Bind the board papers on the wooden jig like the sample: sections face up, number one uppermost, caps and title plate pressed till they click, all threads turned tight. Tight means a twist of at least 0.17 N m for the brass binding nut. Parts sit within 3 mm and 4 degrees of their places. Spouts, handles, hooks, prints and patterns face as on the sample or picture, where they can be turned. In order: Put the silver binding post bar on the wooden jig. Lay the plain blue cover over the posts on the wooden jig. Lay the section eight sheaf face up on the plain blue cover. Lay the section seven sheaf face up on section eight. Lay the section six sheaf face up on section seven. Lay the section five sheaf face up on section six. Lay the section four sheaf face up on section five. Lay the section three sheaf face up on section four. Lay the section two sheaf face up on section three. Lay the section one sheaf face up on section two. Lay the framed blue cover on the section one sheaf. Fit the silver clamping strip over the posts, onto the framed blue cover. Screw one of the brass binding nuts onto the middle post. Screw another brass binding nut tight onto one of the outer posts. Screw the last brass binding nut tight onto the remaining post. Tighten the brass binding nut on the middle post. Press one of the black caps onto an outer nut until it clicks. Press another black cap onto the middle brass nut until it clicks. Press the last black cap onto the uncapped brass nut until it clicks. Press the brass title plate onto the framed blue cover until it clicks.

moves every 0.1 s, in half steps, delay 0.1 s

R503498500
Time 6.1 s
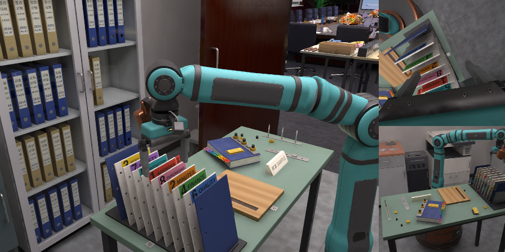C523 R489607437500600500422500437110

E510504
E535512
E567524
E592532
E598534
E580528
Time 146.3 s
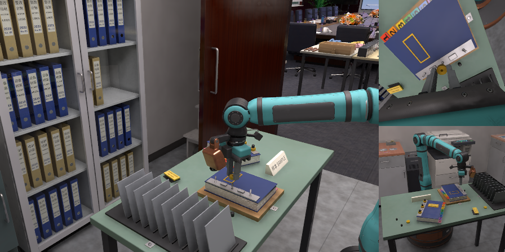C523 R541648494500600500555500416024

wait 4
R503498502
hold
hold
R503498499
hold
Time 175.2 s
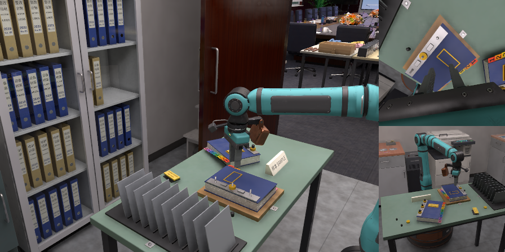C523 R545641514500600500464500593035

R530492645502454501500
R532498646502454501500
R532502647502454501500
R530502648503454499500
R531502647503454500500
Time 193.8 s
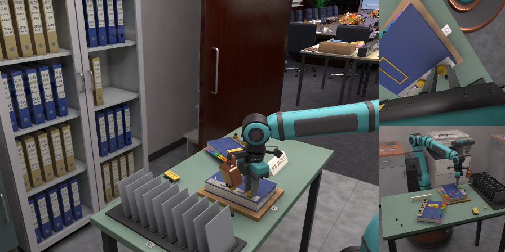C523 R555657484500600500527500404024

R502498499500650500500
R504498498500650500500
R504498499500650500500
R504498499500650500500
R503498498500650500500
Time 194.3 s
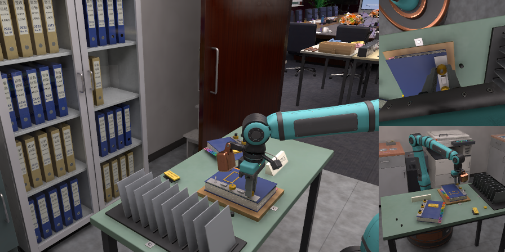C523 R555657484500600500431500427024

R503498497500650500500
R503498499500650500500
R503498499500650500500
R502498498500650500500
R502498498500650500500
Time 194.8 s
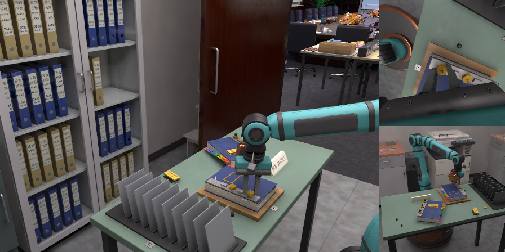C523 R555657484500600500402500522024

R502498498500650500500
R502498499500650500500
R502498499500650500500
R501498499500642500500
R503498499500604500500
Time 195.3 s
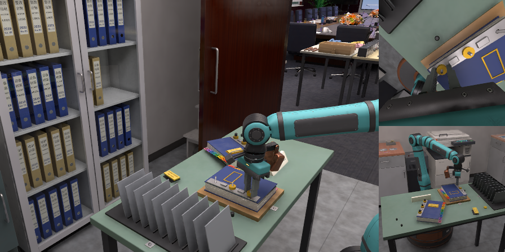C523 R555657484500600500467500595024

R503498499500560500500
hold
hold
hold
hold
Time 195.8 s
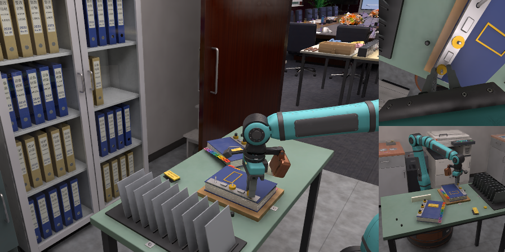C523 R555657484500600500493500600024

R502498498500500500510
R502498498500500500508
hold
hold
R500498500500476500500
R502498500500432500500
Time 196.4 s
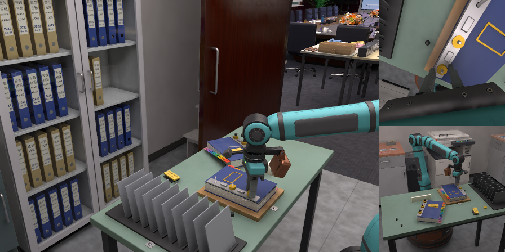C523 R555657484500600500493500600032

R502498500500390500500
R502498498500362500500
R501498498500354500500
R501498498500350500500
R501498499500350500500
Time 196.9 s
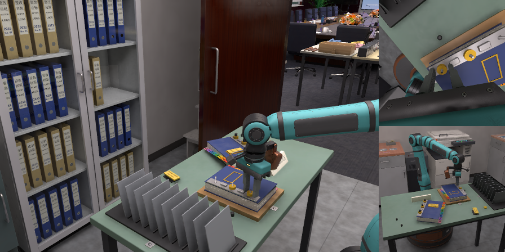C523 R555657484500600500426500567032

R502498499501350502500
R502498499501350502500
R502498500500350502500
R502498500500350500500
R502498498500350500500
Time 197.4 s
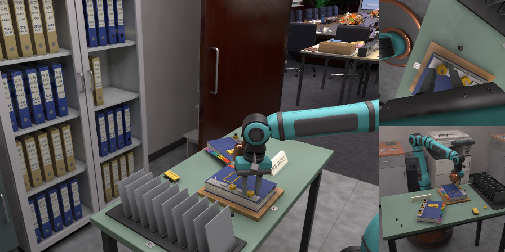C523 R555657484500600500404500471032

R501498498500350500500
R501496498500350500500
R501496499499350501500
R502498499498350501500
R502498499498350501500
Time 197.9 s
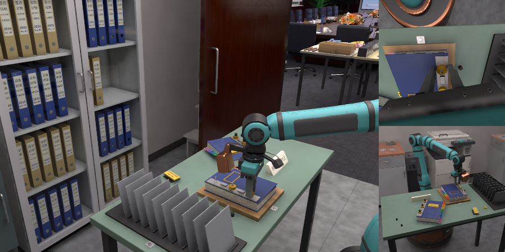C523 R555657484500600500476500403032

R502498500500350500500
R502498500500350500500
R502498499500350500500
R503498499500350500500
R501498498500350500500
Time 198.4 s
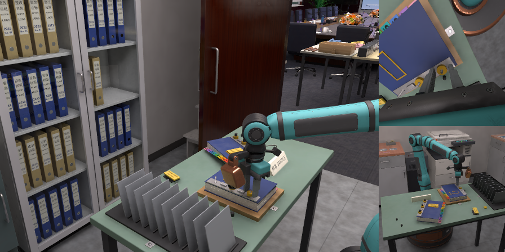C523 R555657484500600500571500429032

R502498499500350500500
R500498500500350500500
R502498499500350500500
R502498500500350500500
R502498498500350500500
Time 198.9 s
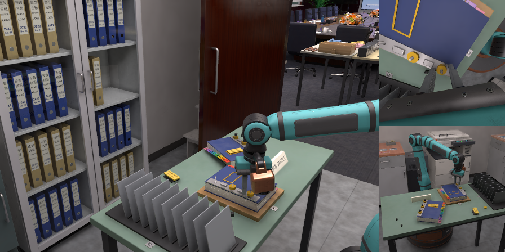C523 R555657484500600500597500524032

R501498498500350500500
R501498498500376500500
R500498500500418500500
hold
R502498499
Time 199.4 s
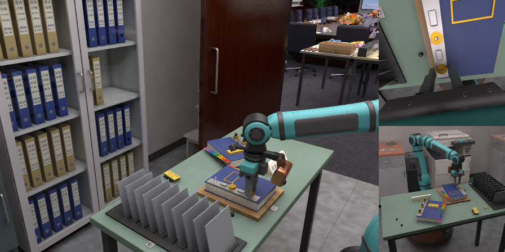C523 R555657484500600500546500589032

R502498499500498500468
hold
hold
R502498499
R502498499500524500500
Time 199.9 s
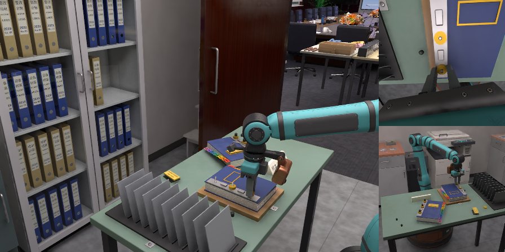C523 R555657484500600500544500590024

R502498499500568500500
R502498499500612500500
R502498499500638500500
R501498499500646500500
R503498500500648500500
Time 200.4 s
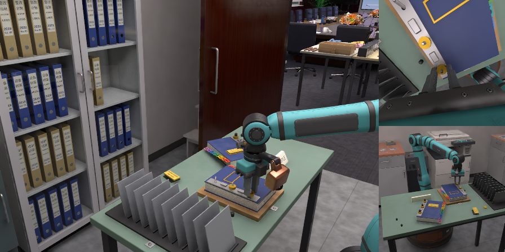C523 R555657484500600500590500543024

R503498499500650500500
R502498499500650500500
R502498500500650500500
R502498500500650500500
R502498499500650500500
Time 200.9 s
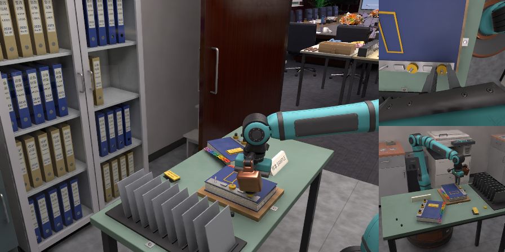C523 R555657484500600500584500445024

R502498499500650500500
R503498500500650500500
R503498499500650500500
R503498499500650500500
R502498498500650500500
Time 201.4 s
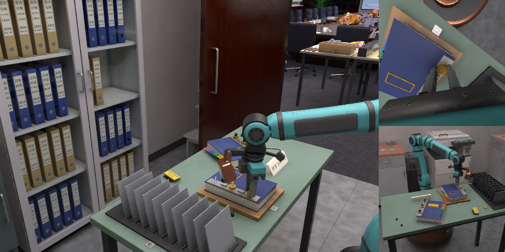C523 R555657484500600500496500400024

R502498498500650500500
R502498500500650500500
R502498499500650500500
R502498499500650500500
R501498498500650500500
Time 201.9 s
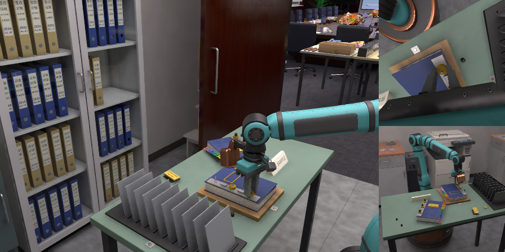C523 R555657484500600500412500452024

R503498499500650500500
R503498499500650500500
R502498498500650500500
R502498498500650500500
R502498499500650500500
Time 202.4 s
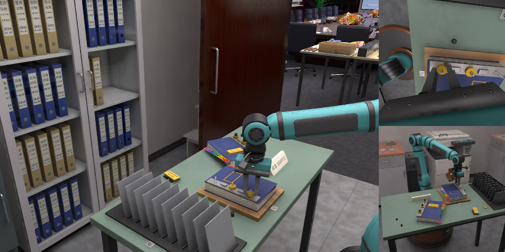C523 R555657484500600500413500550024

R502498499500650500500
R501498499500650500500
R501498498500626500500
R503498499500582500500
R502498499500540500500
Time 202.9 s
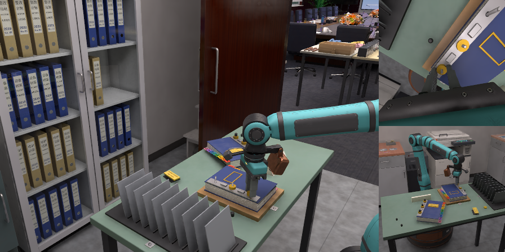C523 R555657484500600500487500599024

hold
hold
hold
R502498498500500500510
R502498498500500500508
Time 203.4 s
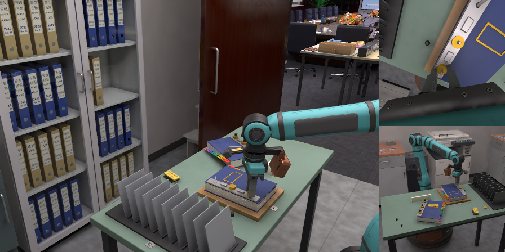C523 R555657484500600500493500600034

hold
hold
R500498500500492500500
R502498500500454500500
R502498500500410500500
R502498498500374500500
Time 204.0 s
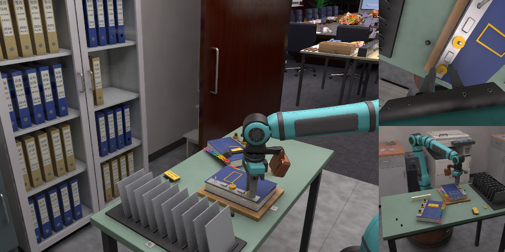C523 R555657484500600500482500598032

R500498498500356500500
R501498498502352501500
R501498498502350501500
R501498499501350501500
R502498499500350500500
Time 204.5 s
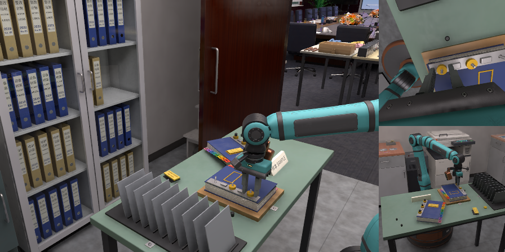C523 R555657484500600500409500541032

R502498499500350500500
R502498500500350500500
R502498500500350502500
R502498499499350502500
R503498499500350500500
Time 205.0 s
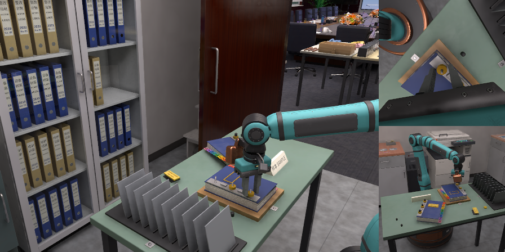C523 R555657484500600500418500443032

R501498498500350500500
R502498499500350500500
R502498499500350500500
R502496500500350500500
R502496500500350500500
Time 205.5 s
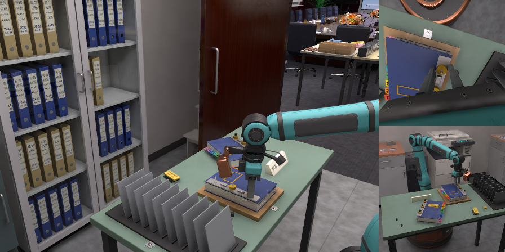C523 R555657484500600500506500400032

R502498500498350500500
R503498499498350499500
R501498498500350500500
R501498499500350500500
R502498499500350500500
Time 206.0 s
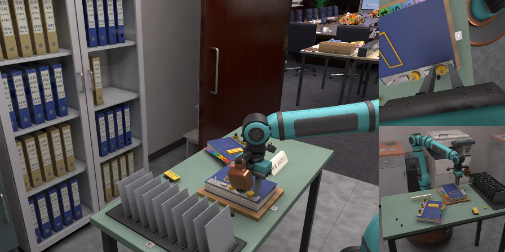C523 R555657484500600500589500454032

R502498499500350500500
R500498500500350500500
R500498500500350500500
R500498498500350500500
R501498498500358500500
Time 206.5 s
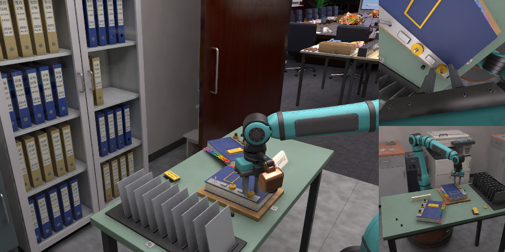C523 R555657484500600500585500552032

R501498498500396500500
hold
R502498499
R502498499500494500468
hold
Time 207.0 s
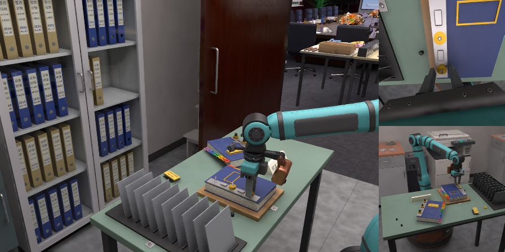C523 R555657484500600500544500590032

hold
hold
R502498499500508500500
R502498499500546500500
R502498499500590500500
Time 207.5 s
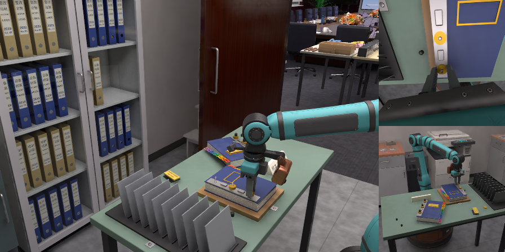C523 R555657484500600500548500587024

R502498499500626500500
R502498499500642500500
R503498500500648500500
R503498499500650500500
R503498499500650500500
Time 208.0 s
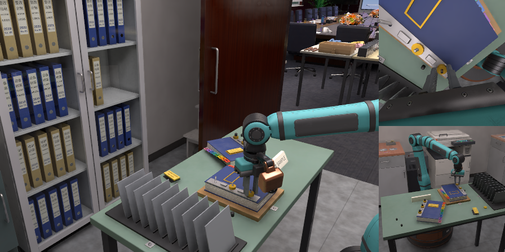C523 R555657484500600500599500514024

R502498498500650500500
R502498500500650500500
R502498499500650500500
R502498499500650500500
R502498499500650500500
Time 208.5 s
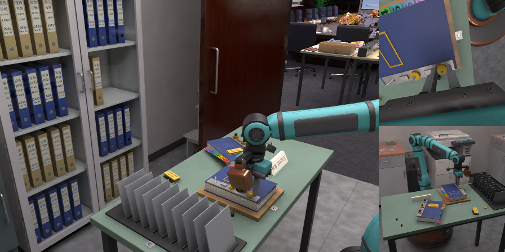C523 R555657484500600500563500422024

R503498500500650500500
R503498499500650500500
R502498499500650500500
R502498498500650500500
R502498498500650500500
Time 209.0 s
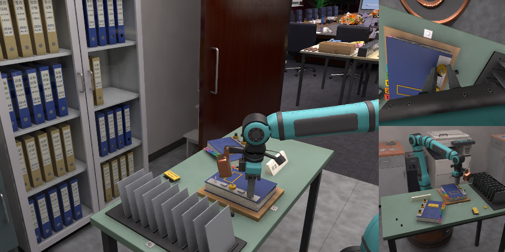C523 R555657484500600500466500406024

R502498499500650500500
R502498499500650500500
R501498499500650500500
R501498498500650500500
R503498499500650500500
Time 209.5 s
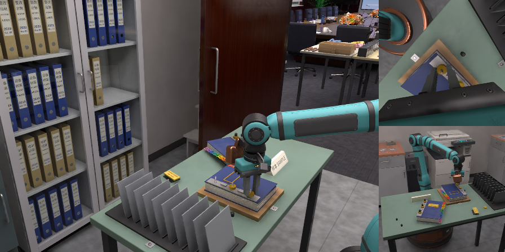C523 R555657484500600500402500480024

R502498498500650500500
R502498498500650500500
R502498500500650500500
R502498499500650500500
R502498499500650500500
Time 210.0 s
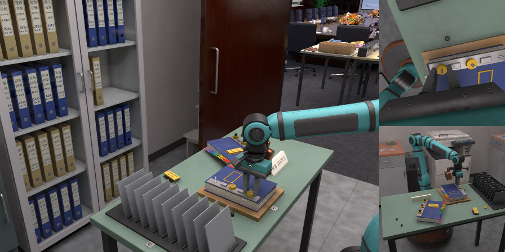C523 R555657484500600500433500574024

R501498499501644499500
R503498499501606498500
hold
hold
R502498498500506500500
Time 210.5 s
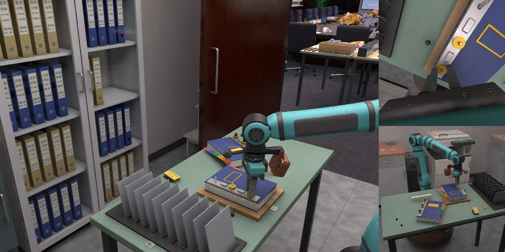C523 R555657484500600500492500600024

hold
hold
R502498498498500500510
hold
R502498500
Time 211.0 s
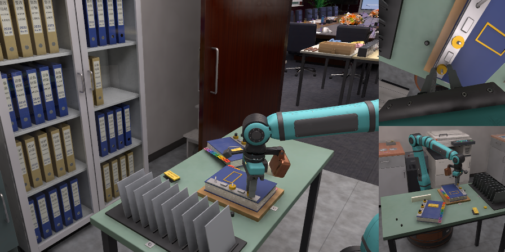C523 R555657484500600501493499600034

hold
hold
R502498498500500500492
hold
R502498498500498500506
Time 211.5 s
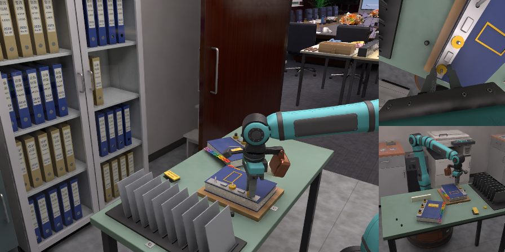C523 R555657484501600500493500600026

R500498498500484502500
R500496498500466502500
R500496498500430502500
R502496498500396502500
R500498498500372500500
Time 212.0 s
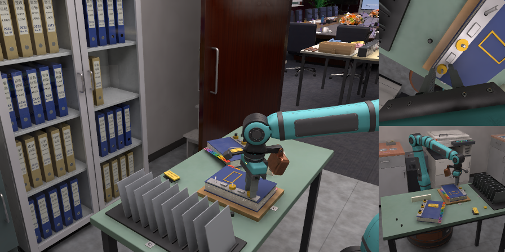C523 R555657484500600500464500593032

R503498499500360500500
R501498498500356500500
R501498499500354500500
R502498499500354500500
R502498499501352502500
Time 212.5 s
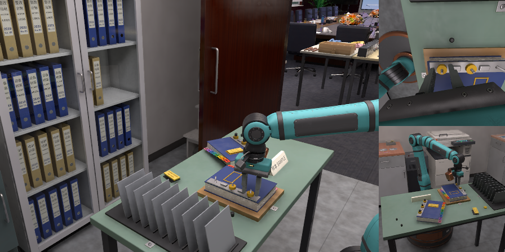C523 R555657484500600500403500522032

R502498500500352502500
R502498500500354502500
R502498498500354500500
R503498499500354500500
R501498498500354500500
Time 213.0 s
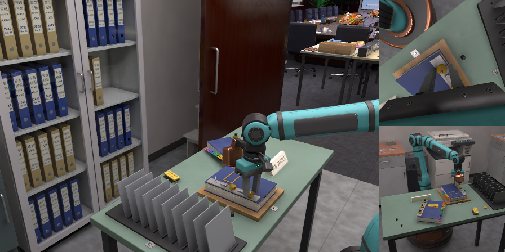C523 R555657484500600500429500430032

R501498499500354500500
R502498499500354500500
R502498499500354500500
R502498500498354500500
R502498500498354500500
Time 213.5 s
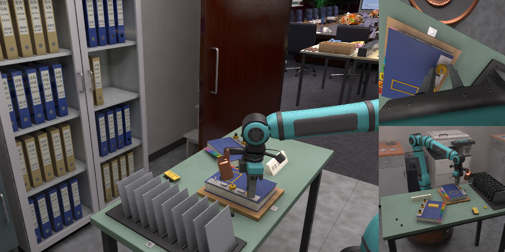C523 R555657484501600500521500402032

R502498500500354500500
R502498501500354500500
R501498498500354500500
R501498499500354500500
R502498499500354500500
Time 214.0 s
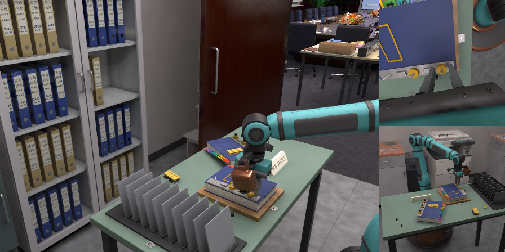C523 R555657484500600501594500465032

R502498499500354500500
R502498500500354500500
R500498500500354500500
R500498498500352500500
R501498498500358500500
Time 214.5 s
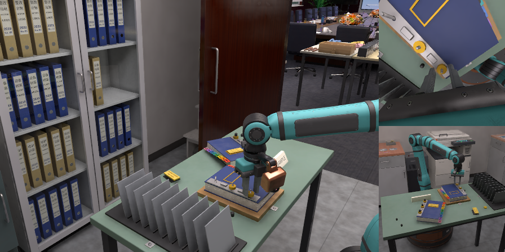C523 R555657484500600500580500560032

R501498498500394500500
R501498499500438500500
hold
R502498499502492499468
hold
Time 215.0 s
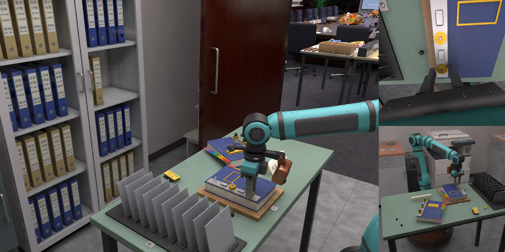C523 R555657484500600500543500590024

R502498499500500500500
hold
R502498499500506500500
R502498499500542500500
R502498499500588500500
R502498499500626500500
R502498499500644500500
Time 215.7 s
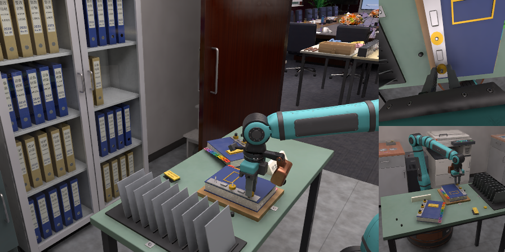C523 R555657484500600500565500576024

R501498499500650500500
R503498499500652500500
R503498499500652500500
R502498498500652500500
R502498500500652500500
